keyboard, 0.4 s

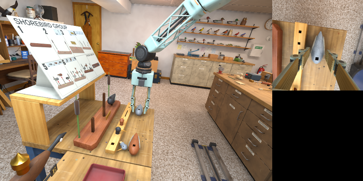R 58 415 740, 0 100 0, 99 0 -15, 58. Camera 1254, 3 37 93, 100 -9 0

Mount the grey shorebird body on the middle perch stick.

> a1 f2 x40
